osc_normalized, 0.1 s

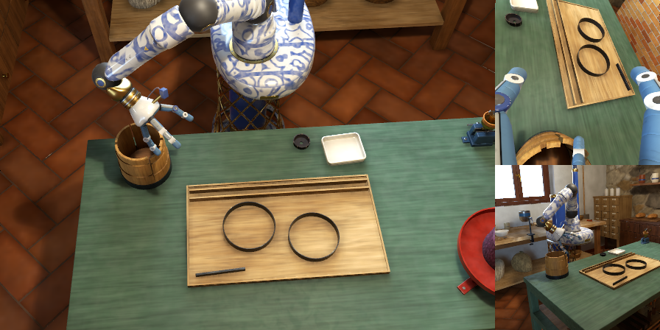R 413 -259 218, 40 66 -64, 83 -56 -6, 142, tips 0 -79 147, 71 41 146, -66 41 147. Base. Camera 1311 -118 1442, -54 4 -84, 8 100 0

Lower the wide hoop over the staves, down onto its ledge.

[0.075, 0.068, -0.021, 0.066, 0.067, -0.155, -1.00, 0.000, 0.000, 0.000, 0.000, 0.000, 0.000, 0.000, 0.000, 0.000, 0.000, 0.000, 0.000]
